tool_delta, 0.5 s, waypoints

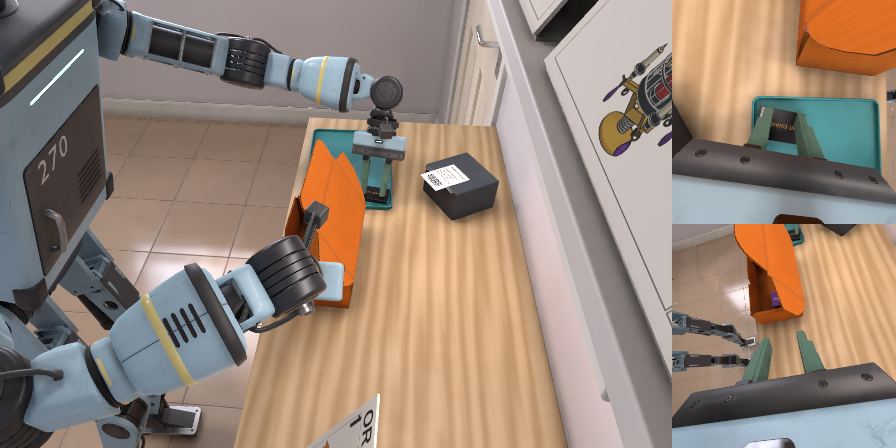R -37 618 556, 8 76 65, 99 -1 -11, 36. L 85 780 972, -13 86 -49, -97 0 25, 31. Base. Camera 811, 0 67 74, 100 0 0

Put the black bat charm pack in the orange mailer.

R500500500 L498516500 B500500500
